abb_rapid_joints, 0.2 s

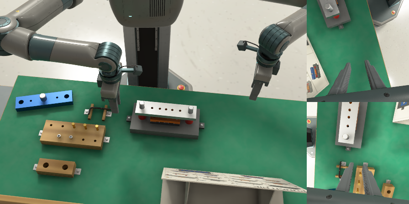R joints 105 32 -93 111 -77 90 -4, 542 -113 1022, 0 0 -100, 99 -14 0, 26. L joints 114 63 -99 114 -75 97 -57, 516 368 1057, 0 0 -100, -95 31 0, 41. Torso joints 665. Base. Camera 1268 0 2117, -56 1 -83, 2 100 0
T_ROB_R: MoveAbsJ [104.7,32.1,-93.2,110.9,-77.0,89.5,-3.5], vmax, fine, tool0;
T_ROB_R: g_MoveTo 26.0;
T_ROB_L: MoveAbsJ [113.9,62.8,-98.7,113.6,-75.0,97.2,-56.8], vmax, fine, tool0;
T_ROB_L: g_MoveTo 40.9;
Set_torso [665.4];
Set_base [0.0,0.0,0.0];

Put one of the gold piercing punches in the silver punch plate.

T_ROB_R: MoveAbsJ [102.0,39.2,-94.7,112.2,-80.5,89.1,-9.4], vmax, fine, tool0;
T_ROB_R: g_MoveTo 26.5;
T_ROB_L: MoveAbsJ [113.9,62.8,-98.7,113.6,-75.0,97.3,-56.9], vmax, fine, tool0;
Set_base [-0.1,-0.2,0.0];
